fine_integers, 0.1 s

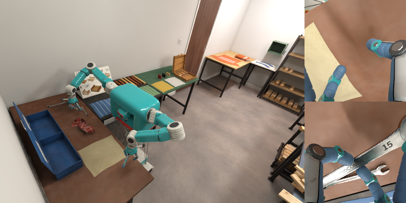R 305 -525 54, -2 0 -100, -96 -28 2, 11, tips 0 -12 111, 87 0 116, 0 12 111, -86 0 117. L 316 300 106, 0 0 -100, -27 96 0, 45, tips 0 29 123, 96 0 108, 0 -29 123, -96 0 108. Base. Camera 868 783 1116, -68 -47 -56, -65 75 15
30503,-52474,5439,25068,-18759,-172,1052,0,-1239,11091,8663,0,11634,0,1153,11068,-8593,0,11653,31553,30012,10553,4298,-31104,-39,4496,0,2926,12333,9619,0,10845,0,-2910,12325,-9619,0,10845,0,0,0

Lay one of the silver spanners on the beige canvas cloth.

31212,-48612,7617,25071,-18738,-162,0,0,-537,10581,8364,0,11835,0,191,10456,-7993,0,11953,31564,30045,10536,4299,-31104,-32,4521,0,2923,12337,9680,0,10837,0,-2945,12334,-9681,0,10837,1,0,0
